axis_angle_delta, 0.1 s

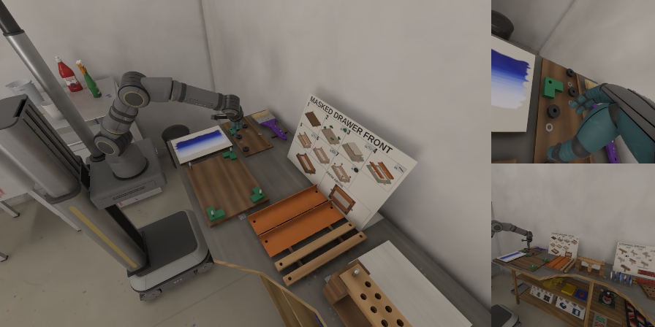R 543 -70 95, -1 -1 -100, 61 79 -2, 62, tips 13 2 104, 18 77 105, 3 77 105. Base. Camera 232 -836 703, 29 65 -71, 89 -45 -5

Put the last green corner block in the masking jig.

position: 1.1 5.6 -0.1; rotation: 0.03 -0.02 1.00 19.3; gripper: 6.3; thumb: 0.0 0.0 0.0; index: 0.0 0.0 0.0; middle: 0.0 0.1 0.0
